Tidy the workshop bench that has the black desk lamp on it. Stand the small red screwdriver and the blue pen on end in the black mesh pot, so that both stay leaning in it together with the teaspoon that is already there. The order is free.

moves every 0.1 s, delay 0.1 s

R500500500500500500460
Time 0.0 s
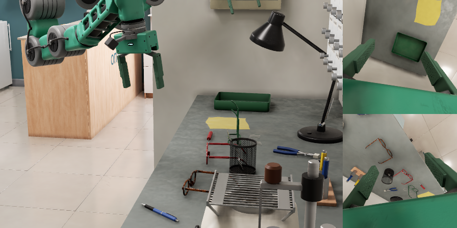C515 R479583607514599503418510556104e416560673 L577549824522592469405527513104e479531830

R501501504500500500460
R504503509499499501460
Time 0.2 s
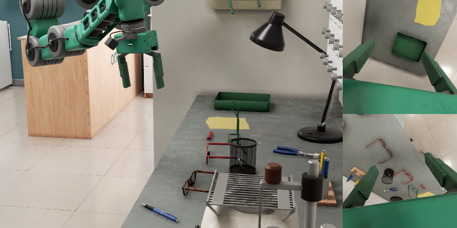C515 R479583608514599503418510556104e416560673 L577549824522592469405527513104e479531830

R509507521498498501500
R515510533497497502500
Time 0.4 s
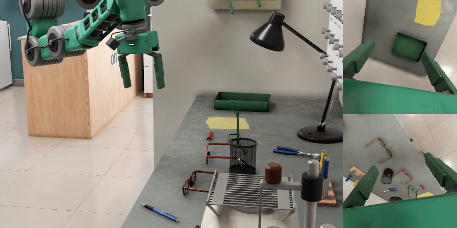C515 R480584610513599502417510555101e416560674 L577549824522592469405527513104e479531830

R519513543496497503460
R522514548495496503460
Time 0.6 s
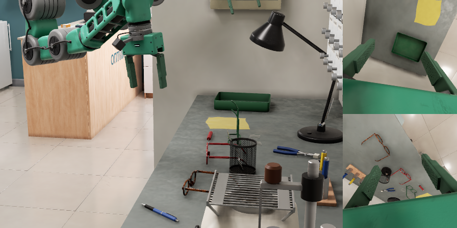C515 R483586617512599500416510554085e416563677 L577549824522592469405527513104e479531830

R523515551495496503460
R523516552495496503460
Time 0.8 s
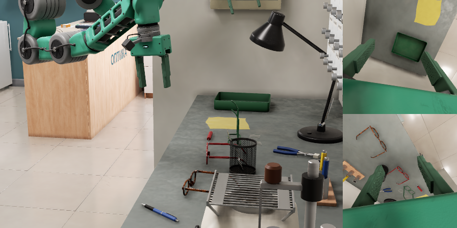C515 R488589626510599496415510551067e416566682 L577548824522592469405527513104e479531830

R523516551495495504500
R523515551495495504500
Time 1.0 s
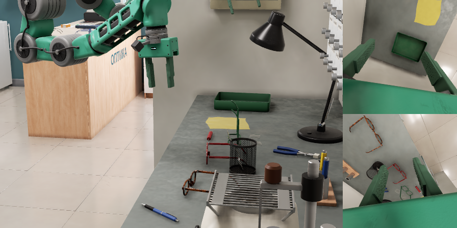C515 R492592637508599493413510548049e416569686 L577549824522592469405527513104e479531830

R523515551495495503500
R523515552495496503500
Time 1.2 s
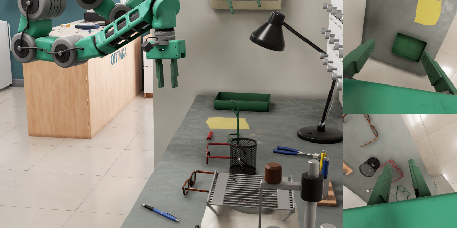C515 R497595647505599489411509545032e416571690 L577548824522592469405527513104e479531830

R523516552495496503500
R523516551496496503500
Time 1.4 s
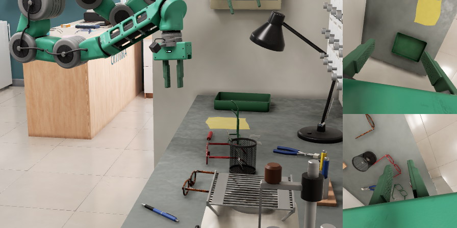C515 R501598657503599486410509542032e416572693 L577549824522592469405527513104e479531830

R523515551496496503500
R523515551495496503500
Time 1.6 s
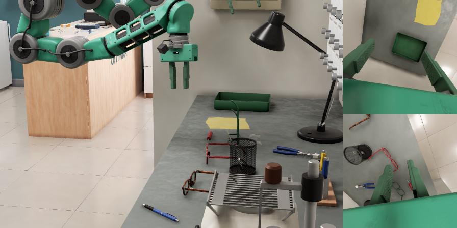C515 R506601667502598483408508539032e418572696 L577549824522592469405527513104e479531830

R523515552495495503500
R524515552495495503500
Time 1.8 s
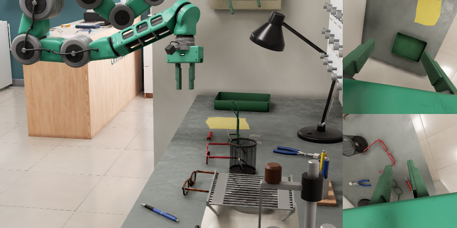C515 R510604677500598479407508537032e420572699 L577549824522592469405527513104e479531830

R523516551495495503500e521500516
R523518550495496503500e523497518
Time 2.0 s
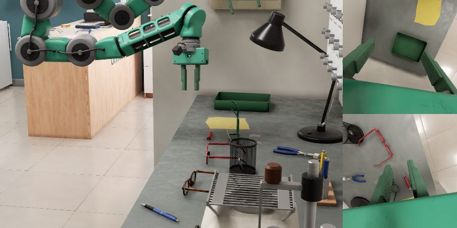C515 R515607687498597476406507533032e424571702 L577549824522592469405527513104e479531830

R522522549495496503500
R522525547495496503500
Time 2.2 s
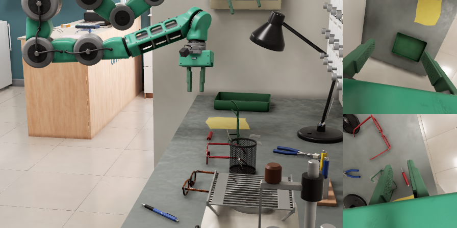C515 R519611697496596472405505530032e429571705 L577549824522592469404527513104e479531830

R520532545495496503500
R519535542495495502500
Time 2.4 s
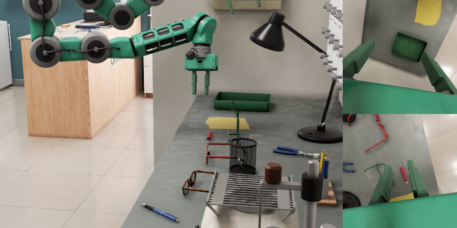C515 R524616706495595468404504528032e434570709 L577548824522592469405527513104e479531830

R518539539495495502500e523496521
R517542536495495503500
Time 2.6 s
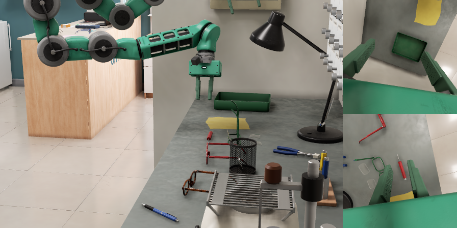C515 R527623714494593465403503524032e438570713 L577549824522592469405527513104e479531830

R515544532496496503500
R513544528496496502500
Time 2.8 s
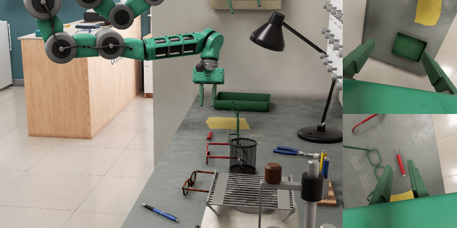C515 R531631721493592461402501521032e443568717 L577548824522592469405527513104e479531830

R510535521497497501500
R508526515498497501500
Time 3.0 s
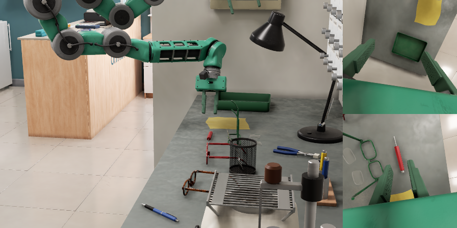C515 R533640726492590458402500519032e449568722 L577548824522592469405527513104e479531830

R505514507
Re501510502
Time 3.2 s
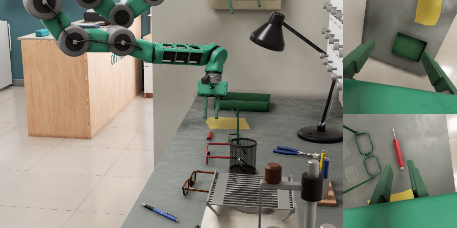C515 R534644729492590457402499518032e452567724 L577548824522592469405527513104e479531830

R500502500e497510499
Re498508499
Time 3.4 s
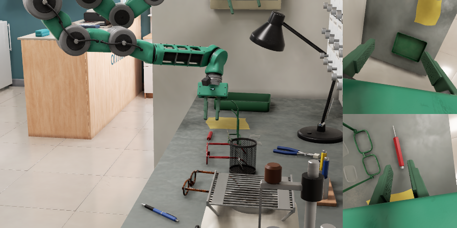C515 R535645729492590457402500517032e453567725 L577549824522592469405527513104e479531830

hold
hold
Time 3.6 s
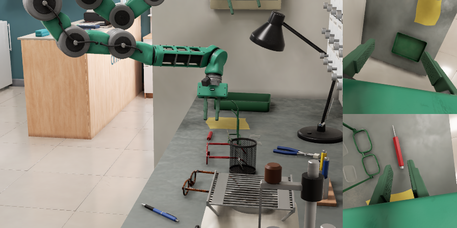C515 R534645729492590457401500517032e452569725 L577549824522592469404527513104e479531830

R500505499
R499511499
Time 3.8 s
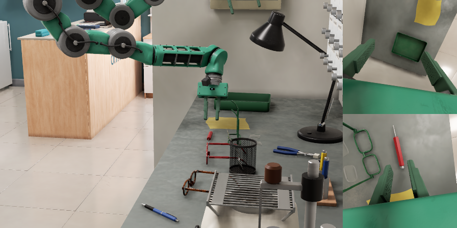C515 R535645729492590457402500517032e452569725 L577549824522592469405527513104e479531830

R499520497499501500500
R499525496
